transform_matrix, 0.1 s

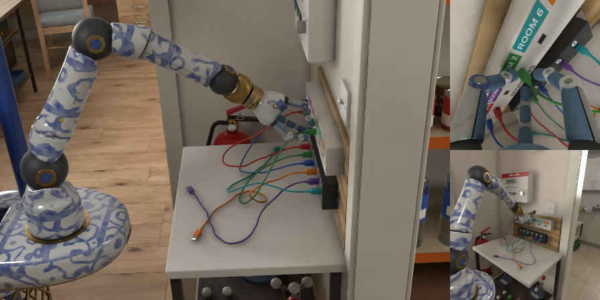R 701 140 1076, 81 1 -58, -58 -2 -81, 26, tips 0 -20 146, 19 12 147, -18 12 147. Base. Camera 553 -1216 1763, -4 88 -48, 100 1 -6
matrix: 0.019 -0.584 0.812 0.701 -1.000 -0.020 0.009 0.140 0.011 -0.811 -0.584 1.076; gripper: 0.026; thumb: 0.000 -0.020 0.146; index: 0.019 0.012 0.147; middle: -0.018 0.012 0.147
base: 0.000 0.000 0.000

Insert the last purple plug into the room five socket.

matrix: 0.036 -0.591 0.806 0.693 -0.999 -0.030 0.023 0.140 0.010 -0.806 -0.591 1.086; gripper: 0.027; thumb: 0.000 -0.022 0.147; index: 0.018 0.011 0.147; middle: -0.019 0.012 0.147
